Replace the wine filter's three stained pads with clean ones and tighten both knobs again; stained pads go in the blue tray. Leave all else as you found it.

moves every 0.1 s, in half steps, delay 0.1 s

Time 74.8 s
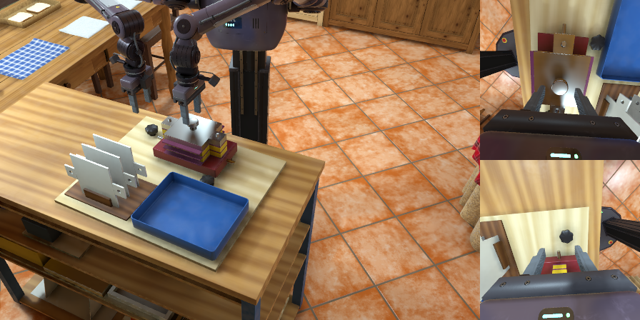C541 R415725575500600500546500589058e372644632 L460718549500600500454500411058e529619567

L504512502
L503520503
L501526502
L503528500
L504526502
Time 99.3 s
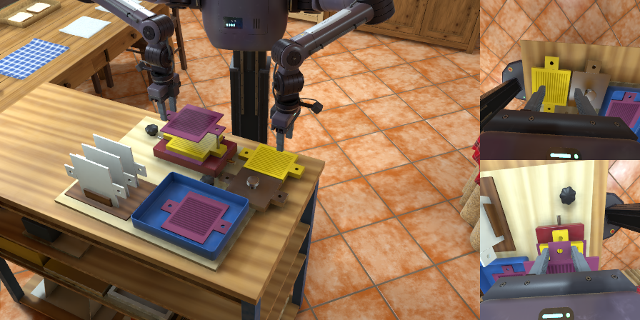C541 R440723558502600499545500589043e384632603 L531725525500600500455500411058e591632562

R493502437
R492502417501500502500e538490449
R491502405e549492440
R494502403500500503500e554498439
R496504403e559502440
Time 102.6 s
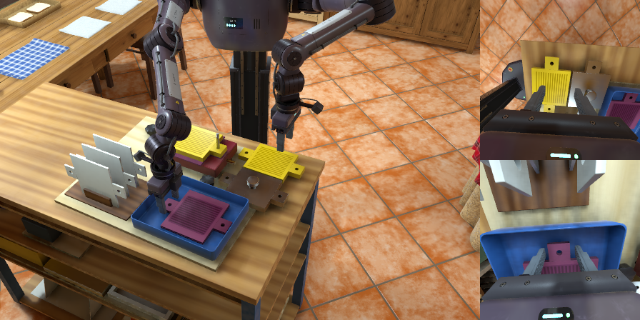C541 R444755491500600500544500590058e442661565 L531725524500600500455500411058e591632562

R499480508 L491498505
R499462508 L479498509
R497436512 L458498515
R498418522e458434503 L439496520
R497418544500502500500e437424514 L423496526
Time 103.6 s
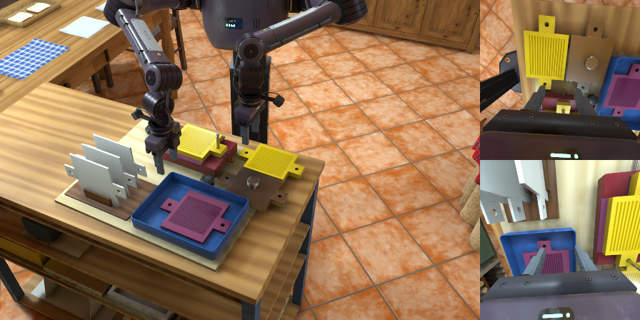C541 R444729509500600499545501589058e414636574 L503724533500600500455500411058e569629556

R495480609 L414496528
R491488610 L423498526
R488494612e441500555 L444496519
R485498612e445500559 L466496512
R485500609e454494560 L487498506
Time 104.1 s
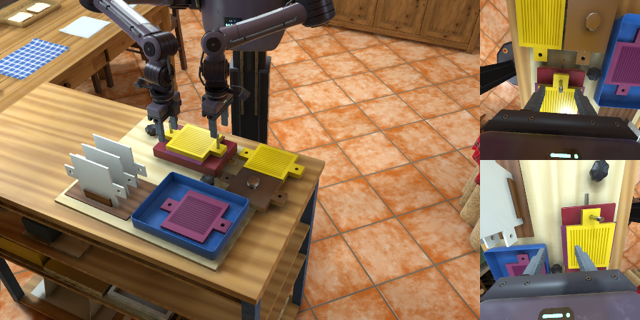C541 R441723541500600499545501589058e391632594 L479723540500600500454500411058e548631556

R488498600e464488557
R493498575
R496500547
R498500522
L503500500
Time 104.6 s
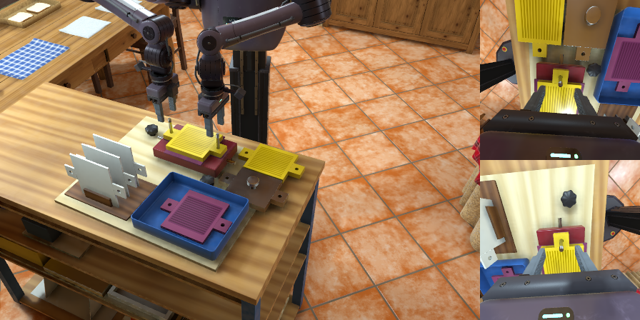C541 R438723561500600500545500589058e383632605 L478723540500600500454500411058e547631556

hold
hold
R503498503500502500500
hold
hold
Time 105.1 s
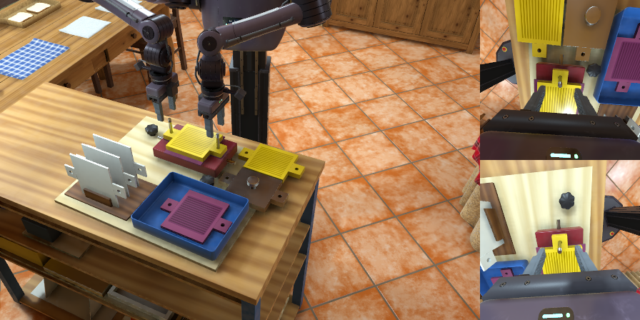C541 R438723561500600500546500589058e383632605 L478724540500600500454500411058e547631556

L504498502
hold
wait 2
R501508502 L503508503
R501522502 L503522503
R503542500 L501542502
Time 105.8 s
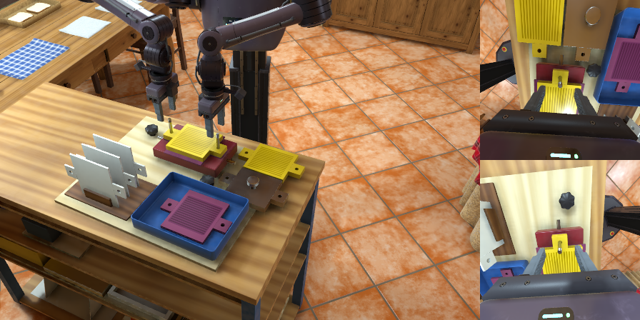C541 R438725561500600500546500589058e383633604 L479725540500600500454500411058e547632556

R504558499 L503558500
R504562499 L504564502
R504558502 L503560503e486532496
R504546502 L503546503e486522498
R504532502e501526489 L503532503
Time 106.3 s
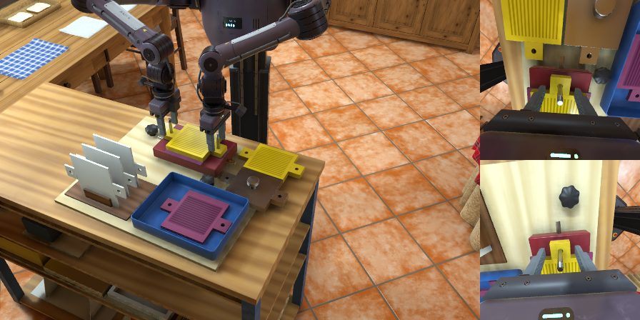C541 R438741561500600500546500589058e385639599 L479741540500600500454501411058e545640554

R503520503e499524496 L503520503
R501510502 L503510503
R501502502 L501502502
hold
R503500503500500500474 L504500502500500500475
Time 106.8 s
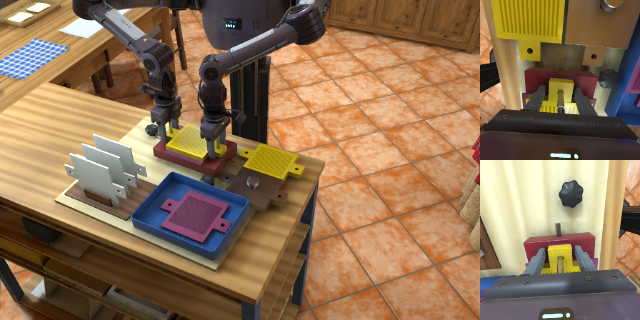C541 R438745561500600500546500589058e385642599 L479745540500600500454500411058e544642554

hold
R501498502 L501498502
hold
hold
hold
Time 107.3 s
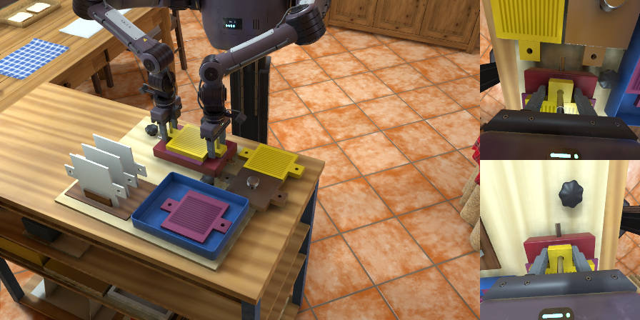C541 R438745561500600500546500589043e385642599 L479745540500600500454500411044e544643554

hold
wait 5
R504498499
R507498497
hold
R506498498
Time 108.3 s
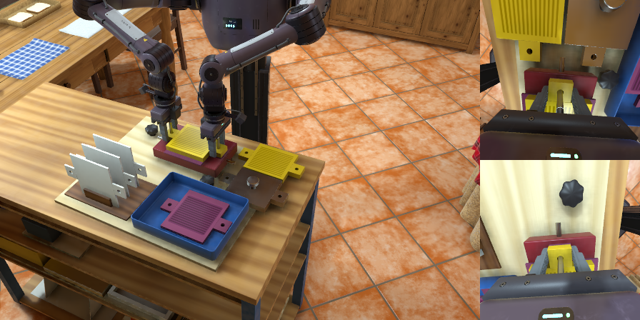C541 R438745560500600500546500589044e385642598 L479745540500600500454500411044e544643554

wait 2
R506492498 L501492504
R506484498 L501484504
R506466498 L501466504
R506450498 L501450504
R506440498 L501440504
